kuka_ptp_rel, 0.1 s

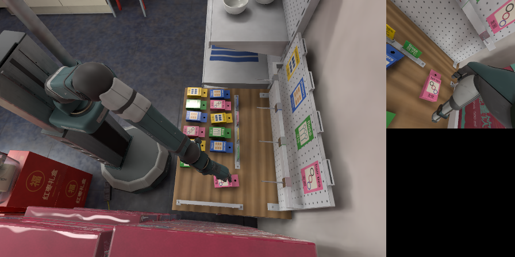R joints 15 50 92 1 -14, 683 -154 117, -3 -14 -99, 100 -7 -2, 68, tips 15 -9 124, 15 103 125, 6 44 74. Torso joints 650. Base. Camera 679 -317 981, -16 38 -91, 97 22 -7

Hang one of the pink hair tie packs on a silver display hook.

PTP_REL {A1 -0.11, A2 0.40, A3 -0.28, A4 -0.62, A5 -1.43}
